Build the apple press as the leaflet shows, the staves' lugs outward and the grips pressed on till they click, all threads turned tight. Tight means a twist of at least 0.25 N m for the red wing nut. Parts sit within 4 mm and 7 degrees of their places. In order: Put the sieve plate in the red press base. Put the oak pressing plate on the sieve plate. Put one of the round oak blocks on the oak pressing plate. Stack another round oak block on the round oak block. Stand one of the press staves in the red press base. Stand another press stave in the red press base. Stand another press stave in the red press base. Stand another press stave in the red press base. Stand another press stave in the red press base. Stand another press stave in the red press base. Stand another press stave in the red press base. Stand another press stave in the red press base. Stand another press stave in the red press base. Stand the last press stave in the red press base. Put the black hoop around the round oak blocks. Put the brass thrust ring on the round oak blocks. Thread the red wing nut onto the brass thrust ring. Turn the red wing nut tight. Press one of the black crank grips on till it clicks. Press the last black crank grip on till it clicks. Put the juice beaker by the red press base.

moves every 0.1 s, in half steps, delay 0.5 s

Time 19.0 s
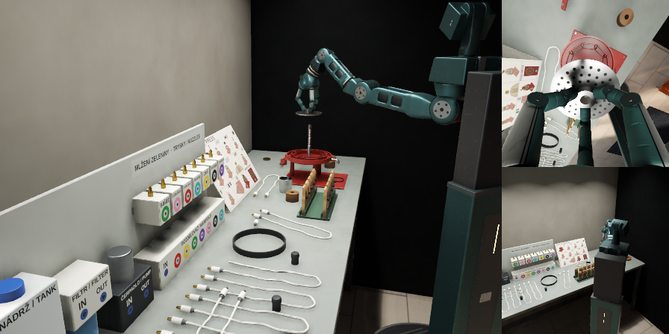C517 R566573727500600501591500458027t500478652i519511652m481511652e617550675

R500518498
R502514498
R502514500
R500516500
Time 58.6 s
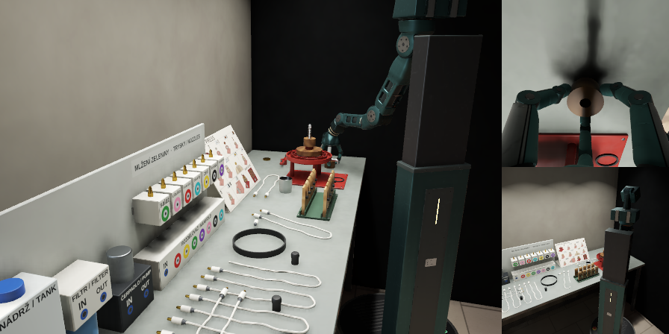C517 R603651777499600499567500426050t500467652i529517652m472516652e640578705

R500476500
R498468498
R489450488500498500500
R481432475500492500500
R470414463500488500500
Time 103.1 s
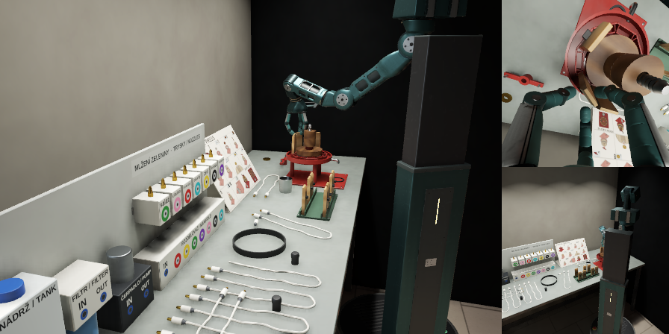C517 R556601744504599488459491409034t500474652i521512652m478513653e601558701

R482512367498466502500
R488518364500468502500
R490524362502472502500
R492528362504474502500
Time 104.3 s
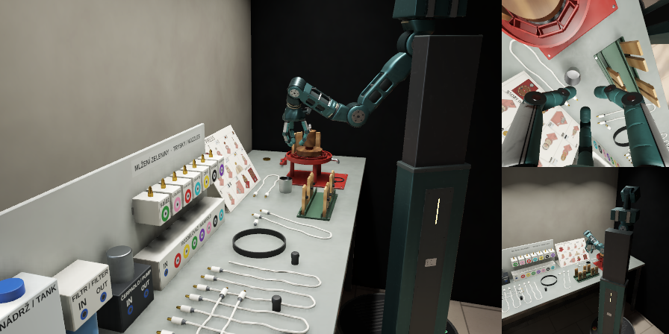C517 R545603675506600496518495402034t500474652i521512652m478513653e605571662

R502538378498504500500
R501536394496506500500
R502534420
R502528458
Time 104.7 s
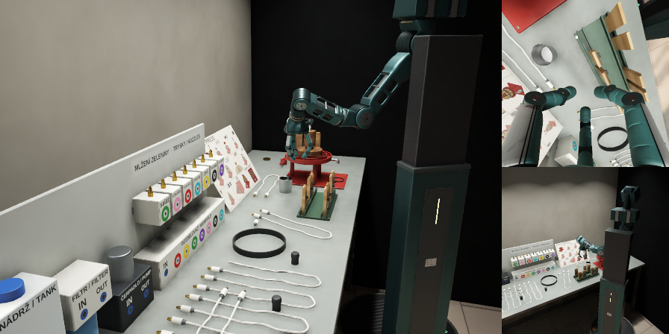C517 R545610647507600499523498403034t500474652i521512652m478513653e605569649

R501522488
R500514500
R500508502
hold
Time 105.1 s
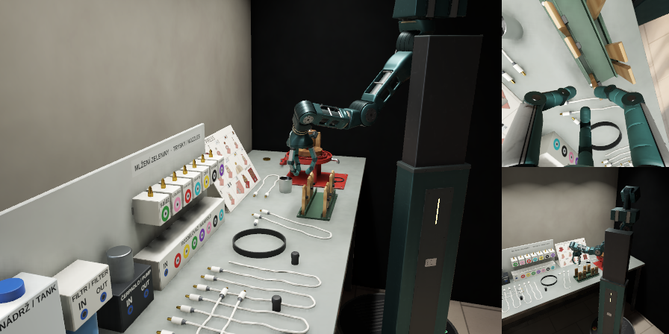C517 R545618623506600499521498402034t500474652i521512652m478513653e603562637

R500502500
hold
hold
R504518500500502500500
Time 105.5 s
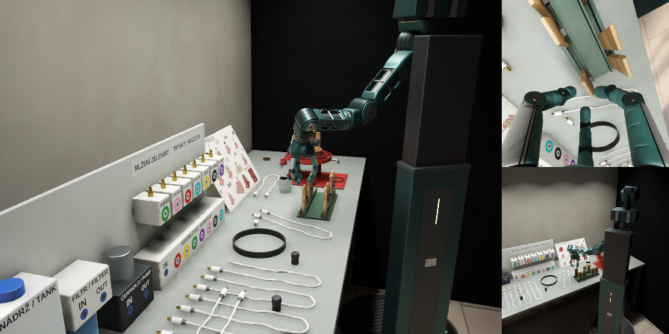C517 R545622620506600498521497402034t500474652i521512652m478513653e603562636

R506536500
R506540500
R502530498
R500522498
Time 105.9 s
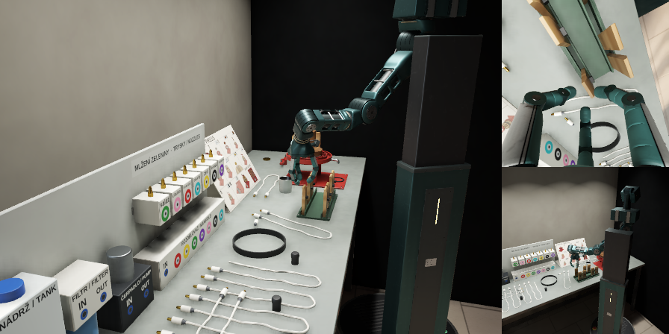C517 R545623620506600498521497402034t500474652i521512652m478513653e603562636

R500516500t500502500i498499500m503498500
R500512502t500504500i496498500m505497500
R500510502t500504500
Rt500504500i496498500m504498500
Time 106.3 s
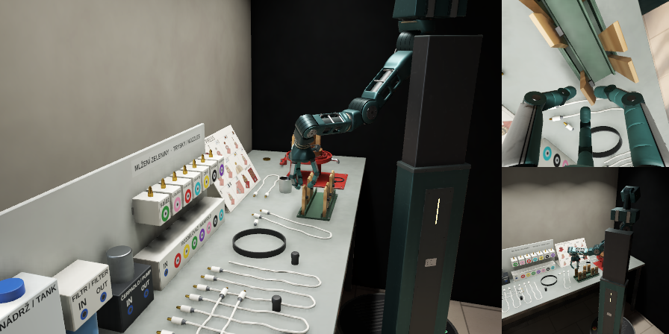C517 R546629620506600498520497402034t500474652i521512652m478513653e603561636

Rt500501500i499499500m502499499
Rt500506498i492495497m509495496
Rt500501500i498499500m502499500
Rt500504501i496498501m503498501
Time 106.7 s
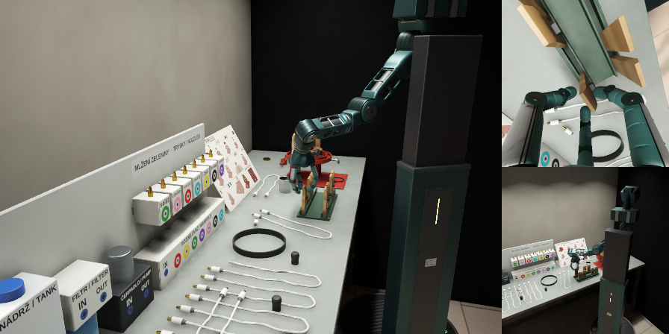C517 R546632620506600498520497402029t500477652i519511652m481511653e602561636

Ri501501500m497502501
Rt500504501
Rt500506500
Rt500506499
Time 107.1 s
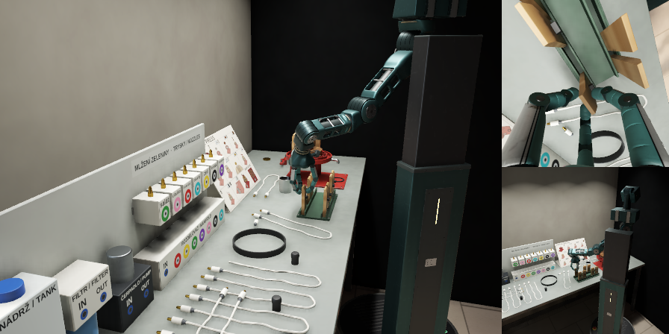C517 R546633620506600498520497402019t500481651i515509652m486508651e602561636

Rt500503498i497499499m502499499
Rt500508495i486492493m512493494
Rt500515491i477487486m522488487
Rt500519489i473485482m524486484
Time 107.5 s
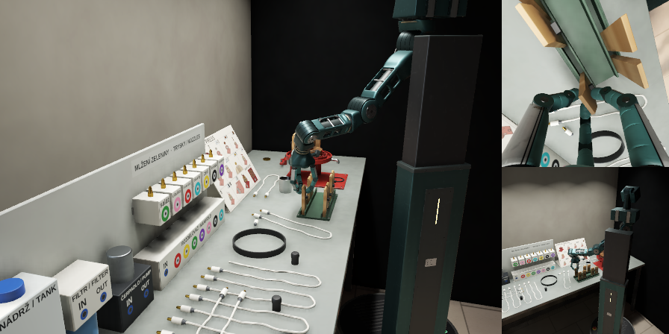C517 R546633620506600498520497402019t500484653i517510652m484509652e602561636

R500494500t500517490m517490488
R500488500i474485483m517490488
R500478500
R500468500
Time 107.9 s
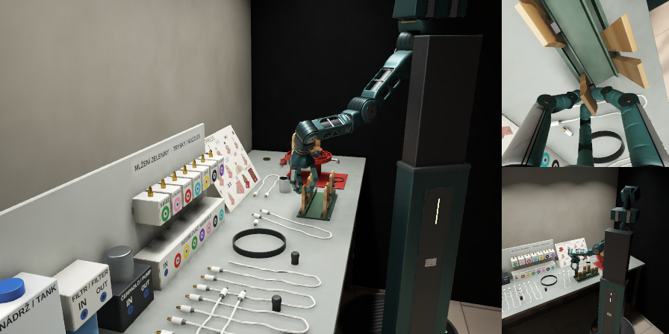C517 R546633620506600498520497402012t500489651i516509652m489507650e602561636

R500464500
R500466500
R500476500
R502488500
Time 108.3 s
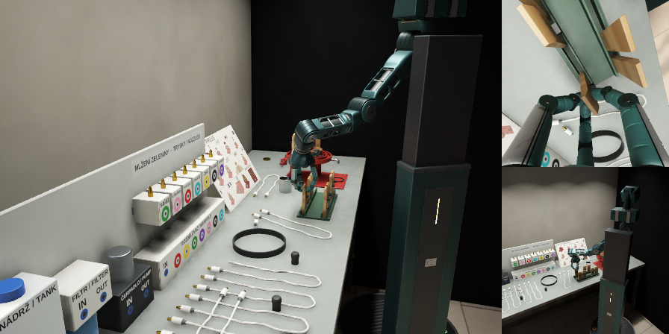C517 R546631620506600498520497402006t500493649i516509652m493504648e603561636

hold
R500500500
hold
hold
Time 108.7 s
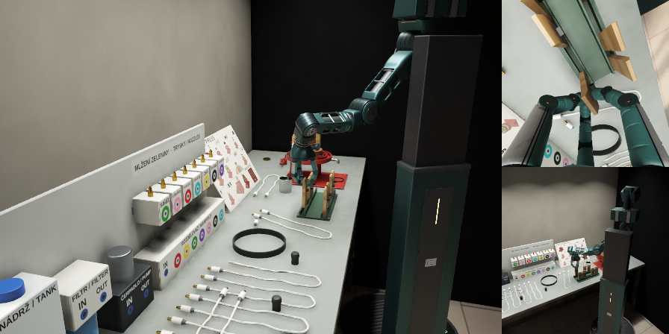C517 R546624620506600498520497402006t500493649i516510652m493504648e603562636

R485498521500536504500
R470496545500570506500
R457496568498588508500
R452498582498588508500
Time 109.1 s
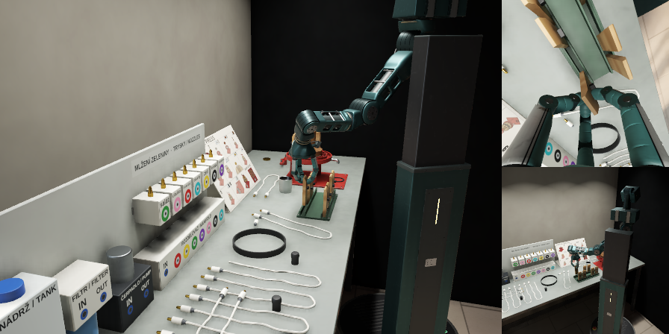C517 R546624619506600498520497402006t500493649i516510652m493504648e603562636

R450496596498590508500
R451492604498590508500
R455488612498590510500
R459484618497590512500
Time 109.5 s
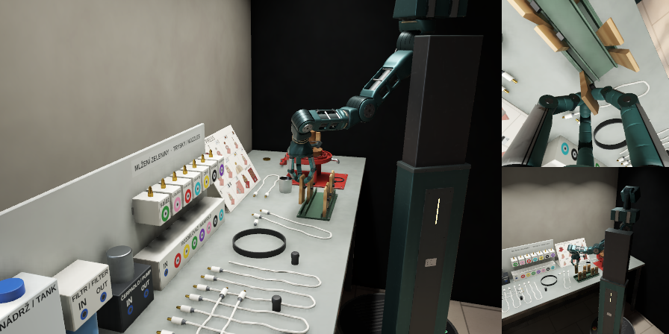C517 R541623627501600497481497402006t500493649i516510652m493504648e596557639

R463482622497590514500
R468480624497588514500
R474478627495588514500
R480478629495588512500
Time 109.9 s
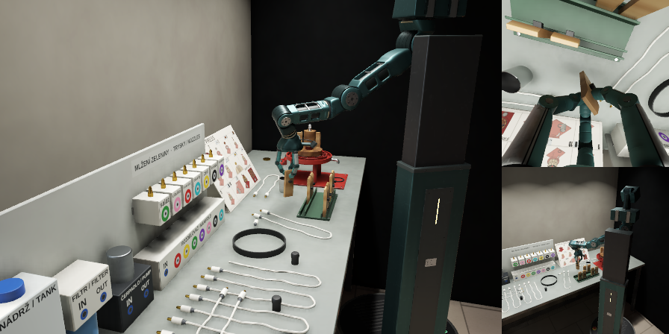C517 R532622645494600497432493427006t500493649i516510652m493504648e584546651

R492478629494590510500
R502476628496590508500
R516480629496590504500
R520476629496590504500
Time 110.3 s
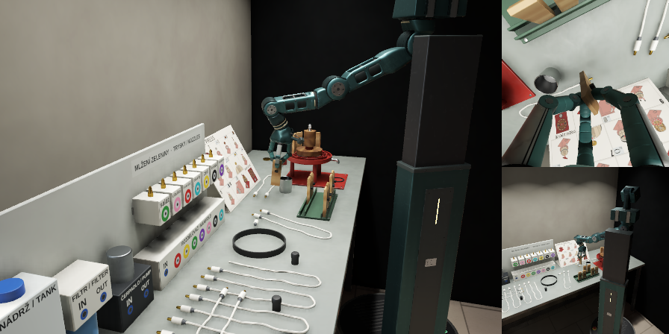C517 R524619670484599501403484482006t500493649i516510652m493504648e581542669

R528476627498590506500
R534476625498590508500
R544472620500590508500
R551466616500590508500
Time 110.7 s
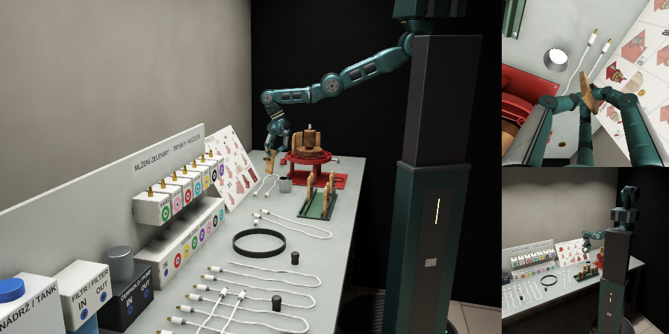C517 R523614697480598510413478543006t500493649i516510652m493504648e583541686

R565464605500588508500
R574462595500588510500
R584462576498588508500
R591462560494590506500
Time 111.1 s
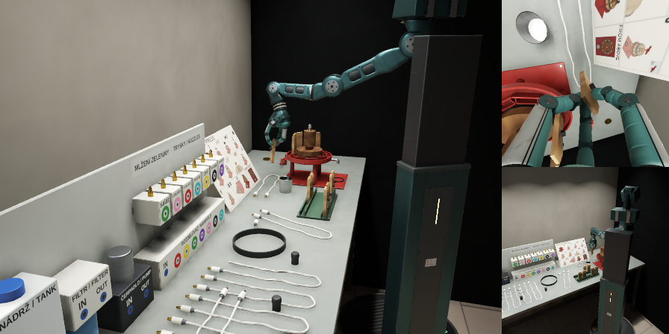C517 R529609723485597519457477587006t500493649i516510652m493504648e591546701

R594468536492588504500
R593478510488586505500
R575492479480580503500
R554506457474570503500
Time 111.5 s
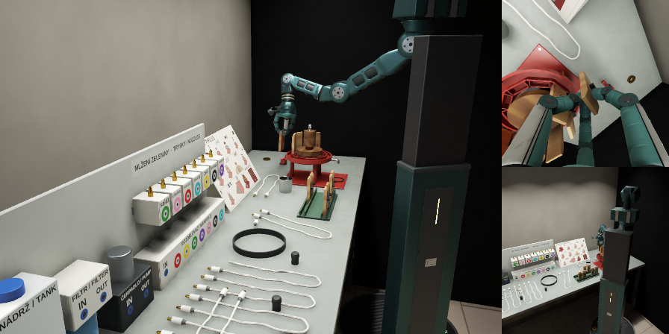C517 R543602744494597525518476595006t500493649i516510652m493504648e603556708

R528516465482544503500
R511520485
R500516498
R498512500
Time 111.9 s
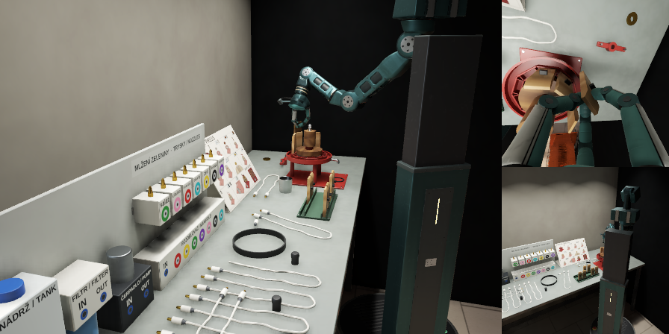C517 R563596749505599516576486564006t500493649i516510652m493504648e616566708

hold
hold
hold
R502502502
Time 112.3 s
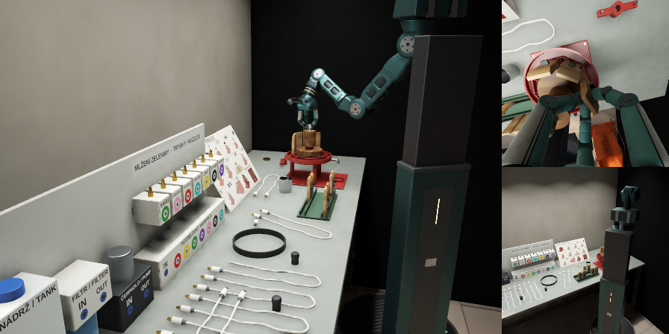C517 R567599744506600507587492549006t500493649i516510652m493504648e620570706

R502504502
R502508502
R500510502
R500512500
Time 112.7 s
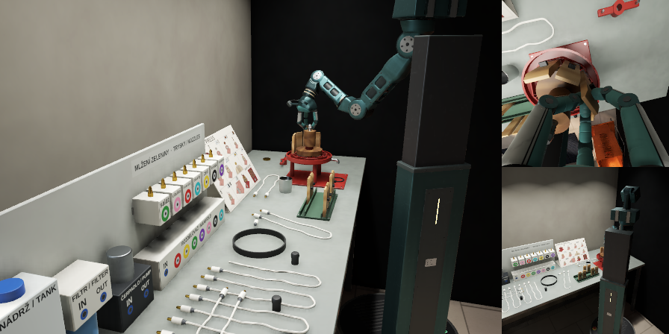C517 R567600744506600507587491549006t500493649i516510652m493504648e620570705

R500510500500502502500
R502510500
R502510500
R500512500
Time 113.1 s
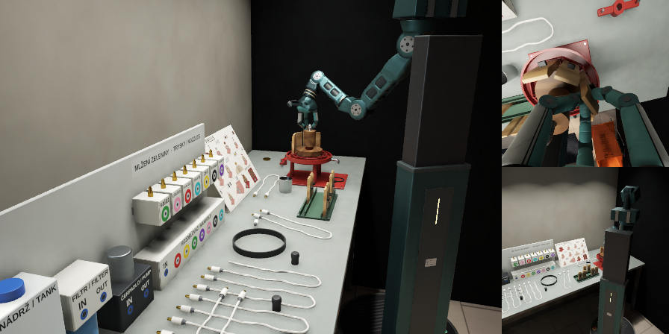C517 R567601744506600507587491549006t500493649i516510652m493504648e621570705

R500512500
R500512500
R500512500
R500512500
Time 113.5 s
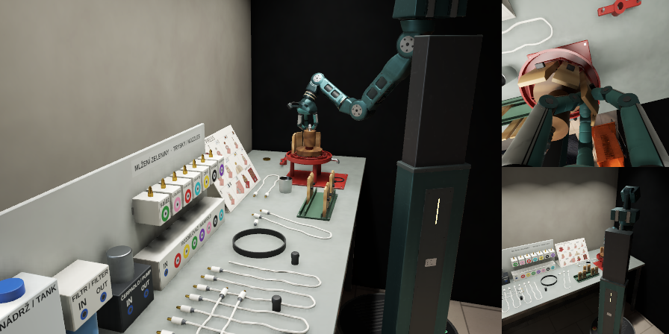C517 R567604744505600507587492548006t500493649i516510652m493504648e622571705

R500510500
R500506500
hold
hold
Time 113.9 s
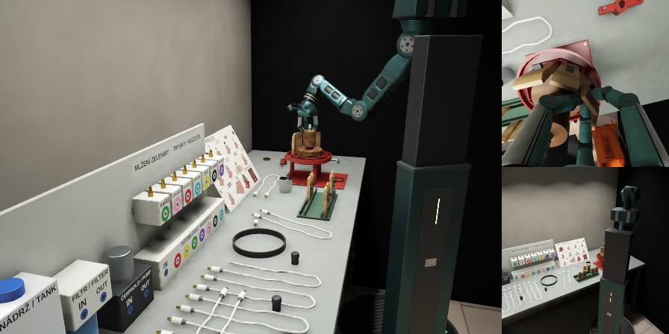C517 R567606744505600507587492548006t500493649i516510652m493504648e622572704

Rt500513492i475485484m515491489
Rt500504497i483490491m507496496
Rt500493501i495497498m495503502
Rt500487503i501500500m490506504
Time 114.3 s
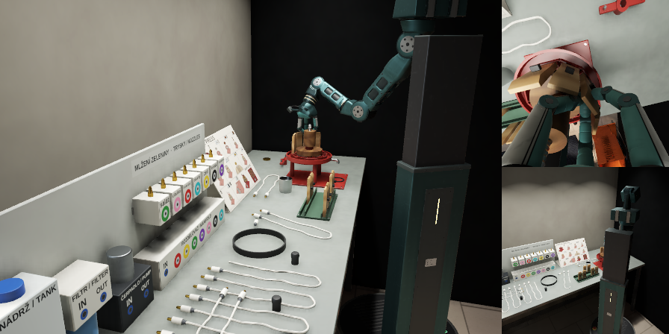C517 R567608744505600507587492548006t500493649i516510652m493504648e622572704

Rt500487504i501500501m488507505
Rt500489503m489506504
R500498500t500493501i503502501m492505502
R500492500t500495500i504503500m495503500
R500486500
R500480500m499500499
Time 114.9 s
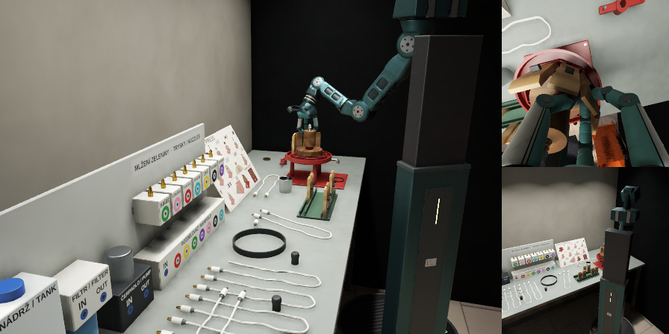C517 R567608744505600507587492548017t500484651i517510652m488507650e622572704

R500474500
R500464500
R496452496500498500500
R481436489500494502500
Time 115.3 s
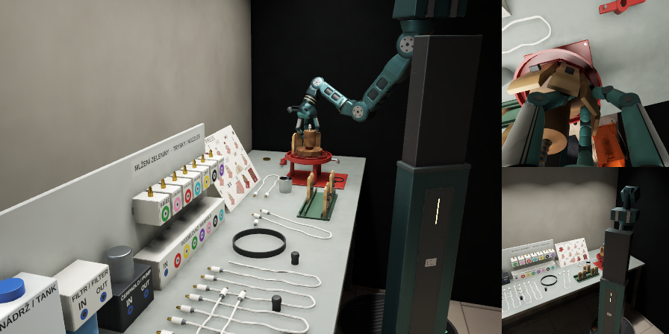C517 R567607744505600507587492548033t500475653i520512653m478513653e622572704

R469428477500492504500
R460428460500494506500
R457440442500498508500
R460460420498498508500
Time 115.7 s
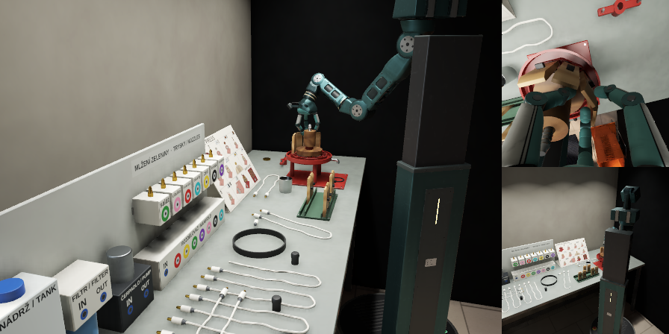C517 R567600744505600507587492548035t500474653i522513653m478513652e620570705

R467482399496494506500
R477504383496486502500
R484520377496478502500
R492534372498468502500
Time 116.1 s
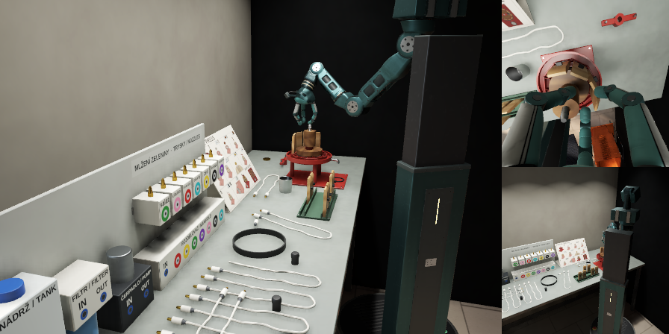C517 R561587738501600508585495552035t500474653i522513653m478513652e614566706

R496542372500458502500
R502550374504450500500
R504554376504446500500
R508558375504442502500
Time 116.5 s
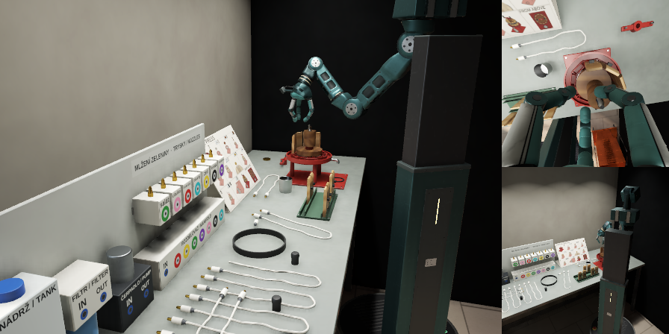C517 R554584717497600506582499557035t500474653i522513653m478513652e612571695

R508560377504440502500
R511560379504438502500
R511562383504438500500
R513562389502440502500
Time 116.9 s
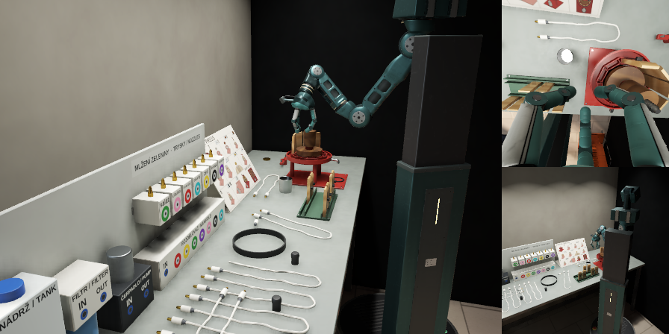C517 R554595688494600507557498582035t500474653i522513653m478513652e617577681

R511562399502444502500
R510558415500452502500
R507548440500466502500
R505534470500482500500
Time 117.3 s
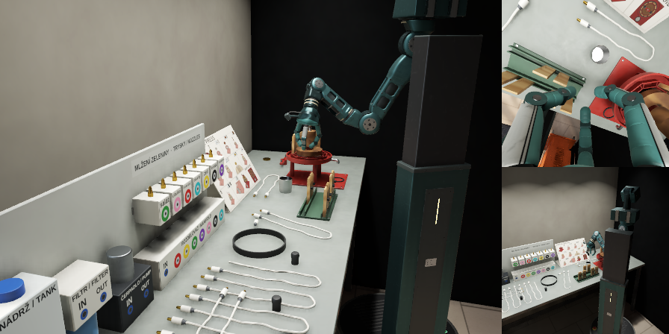C517 R556605666491599507522495597035t500474653i522513653m478513652e622581671

R502522492
R500514502498500500500
R500508502
R500504500
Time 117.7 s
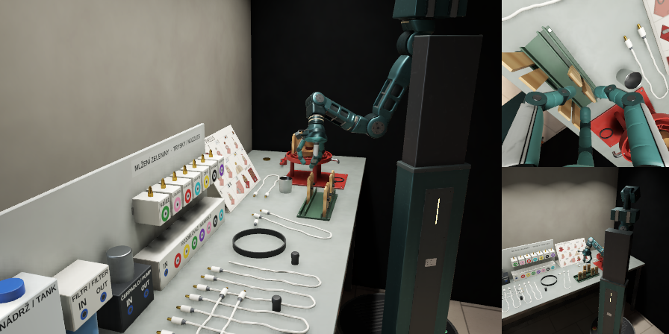C517 R558619645487599505483493598035t500474653i522513653m478513652e624582665

hold
hold
hold
R502518502
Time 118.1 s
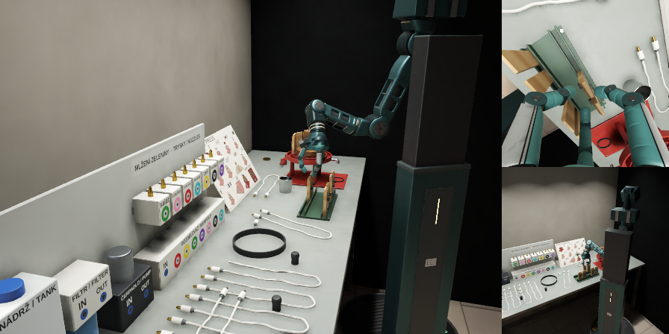C517 R558622644487599504480493598035t500474653i522513653m478513652e625582664

R504536502
R504540500500498500500
R502530500
R500522500
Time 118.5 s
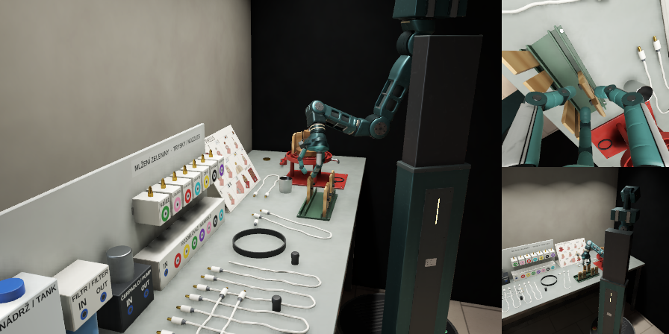C517 R558623644487599504480493598035t500474653i522513653m478513652e625582664

R500518500t500504500i497498500m502499501
R500512500t500506500i495497500m504498501
R500508500t500506500m504498500
R500504500t500502499i498499499
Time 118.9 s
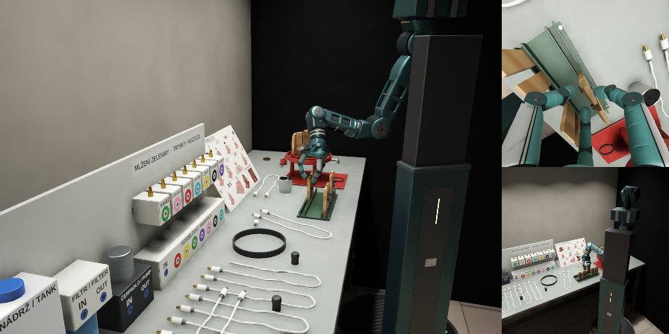C517 R558630644487599504479493598035t500474653i522513653m478513652e627583665

Rt500507497i492495496m509495496
Rt500501500i498499500m502499500
Rt500504501i497498501m503498501
Rt500497501i502501501m502499501
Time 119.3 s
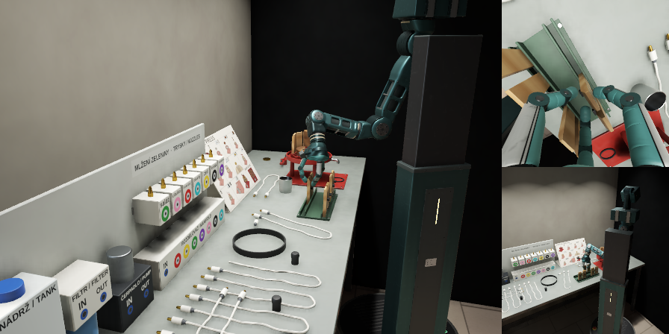C517 R558632644487599504479493598026t500479653i518510653m481511653e627583665

Rm504498500
Rm505497500
Rt500499500m505497500
Rm505497500
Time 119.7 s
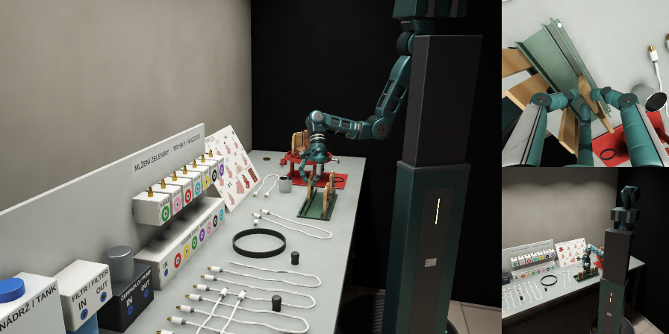C517 R558633644487599504479493598020t500482652i516509653m484509652e627583665

Rt500504499i495497498m505497497
Rt500512495i485491492m514492491
Rt500519490i476486485m522487483
Rt500518490i474485482m524486481
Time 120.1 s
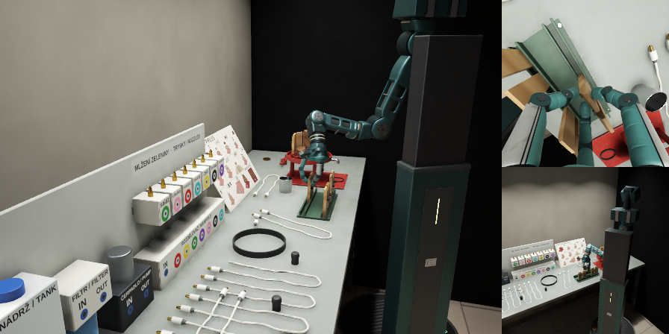C517 R558633644487599504479493598020t500480653i518510653m488507653e627583665

Rt500511493i474485483m523487482
Rt500508495
R500496500
R500488500
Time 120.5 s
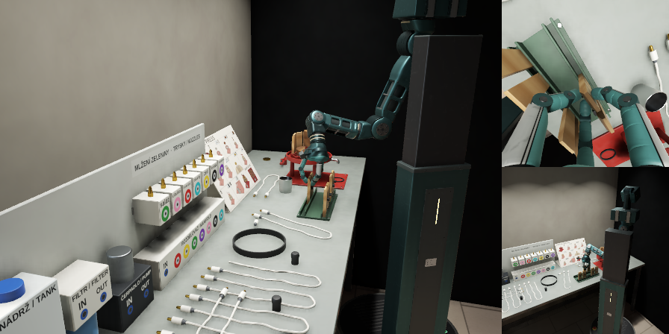C517 R558633644487599504479493598009t500490648i517510652m492505651e627583665

R500478500
R498468500m521488483
R500464500
R500466500
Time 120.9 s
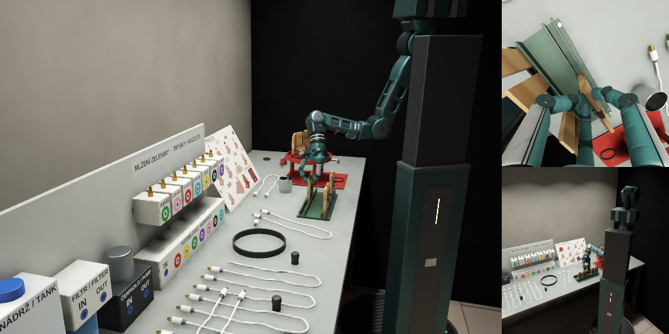C517 R558632644487599504479493598006t500493647i517510652m493504651e627583665

R500476500
R500488500
hold
hold
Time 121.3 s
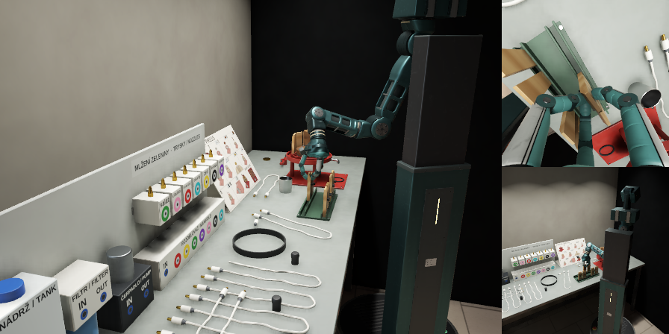C517 R558626644487599504479493598006t500493647i517510652m494504650e626583665

R482502509505468512500
R463504518509436524500
R445510529513424529500
R438516535515428531500
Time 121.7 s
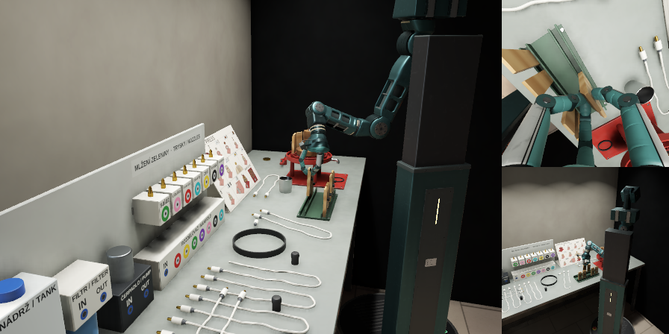C517 R558624644487599504479493598006t500493647i517510652m494504650e626582664

R434516541519430531500
R436514545525428527500
R438506551531426523500
R440498555535426520500
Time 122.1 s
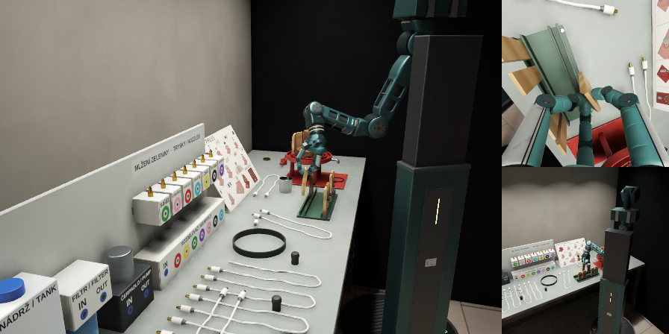C517 R551625647473596502449483584006t500493647i517510652m494504650e622581665

R447490558537424514500
R453482560539422510500
R463470564538422504500
R471462567540422498500
